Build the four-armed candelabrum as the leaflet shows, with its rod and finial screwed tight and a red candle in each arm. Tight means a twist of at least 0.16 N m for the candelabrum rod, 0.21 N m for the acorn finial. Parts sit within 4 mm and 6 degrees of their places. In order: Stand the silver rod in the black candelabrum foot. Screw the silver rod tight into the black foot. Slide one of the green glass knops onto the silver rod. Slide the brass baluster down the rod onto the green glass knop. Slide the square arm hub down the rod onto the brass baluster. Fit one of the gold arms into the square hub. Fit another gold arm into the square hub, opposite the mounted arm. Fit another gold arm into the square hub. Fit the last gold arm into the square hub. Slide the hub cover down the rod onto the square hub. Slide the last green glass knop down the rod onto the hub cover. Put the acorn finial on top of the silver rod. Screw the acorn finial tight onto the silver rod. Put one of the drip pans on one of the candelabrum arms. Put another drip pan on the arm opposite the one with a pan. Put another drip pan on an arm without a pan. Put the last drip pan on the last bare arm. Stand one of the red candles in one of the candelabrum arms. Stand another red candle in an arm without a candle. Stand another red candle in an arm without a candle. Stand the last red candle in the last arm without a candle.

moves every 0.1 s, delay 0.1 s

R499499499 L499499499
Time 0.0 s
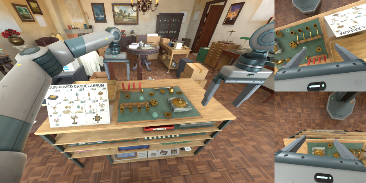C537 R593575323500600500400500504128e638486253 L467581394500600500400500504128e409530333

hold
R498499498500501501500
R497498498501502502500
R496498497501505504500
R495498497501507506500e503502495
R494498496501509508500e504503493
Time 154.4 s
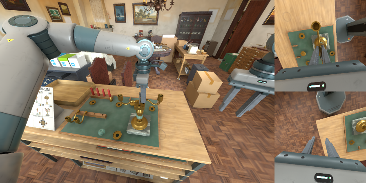C537 R598576314500600500415500552047e658523256 L509587343504600499485499401013e422509329

L499513499
L499512499
hold
hold
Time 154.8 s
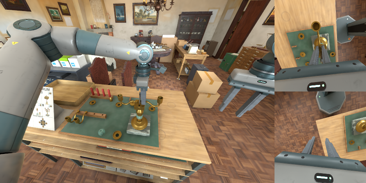C537 R598576314500600500415500552047e658523256 L509591343505600499485499401013e422511330

hold
L499501499500500500514
L499500499500500500509
hold
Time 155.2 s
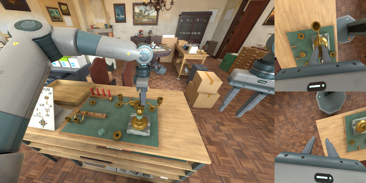C537 R598576314500600500415500552047e658523256 L509592343504600499485499401025e422512330

hold
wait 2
L499489499
L499477499500501500500
L499459499500504500500
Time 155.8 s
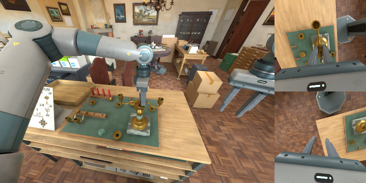C537 R598576314500600500415500552047e658523256 L509592343505600499485499401022e422512330

L498445498500508500500e501477489
L496438498500512500500
L492438499500514500500
L482447502500515500500
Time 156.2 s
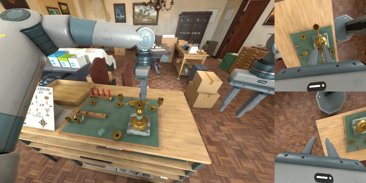C537 R598576314500600500415500552047e658523256 L509576343504600498478499403022e422505327

L470458505501516501508
L454473508501516501500
L442484510501516501500e457506491
L434492511500516501500e450512490
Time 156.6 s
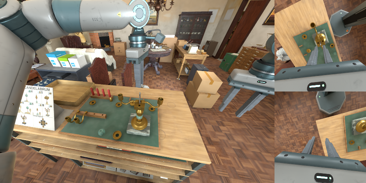C537 R597577314500600500415500552047e658523256 L501561345504600498460500408022e416502323

L430497512500516501500e448515488
L429499512500516501500e448518487
L429500512500515501500e449519485
L429499512500515501500e452519484
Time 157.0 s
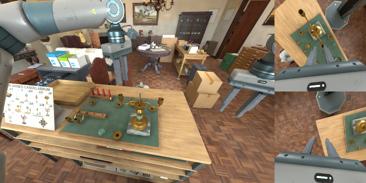C537 R598576314500600500415500552047e658523256 L479559349503600498444500417030e399506319

L429499513501515501500e455519483
L429499513501516501500e457519481
L429500513501516501500e460519480
L429500512500516501500e463517479
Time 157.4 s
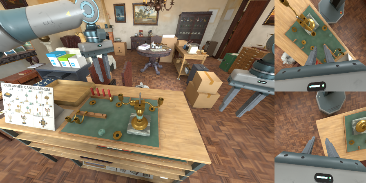C537 R598577314500600500415500552047e658523256 L456559354503600498430501428030e383512313

L429500512500515501500e466508475
L429500512501515501500e469506475
L429499512501515501500e473502474
L430500512501515501500e476503476
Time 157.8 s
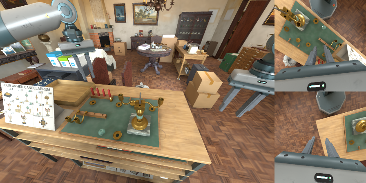C537 R598577314500600500415500552047e659523256 L433560358502600498419500442030e370516305

L433503512501515501500e479506480
L441511510501516501500
L451521509501516501500
L464535506501516501500
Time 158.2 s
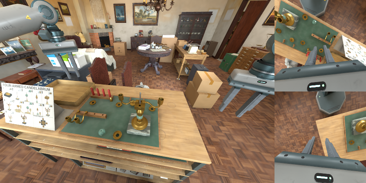C537 R598576314500600500415500552047e659523256 L411561363502600498410501457030e362518297

L476546504501516501500
L487558502501515501500e488527497
L495564500501515501500e489527497
L499568499501515501500e491528499
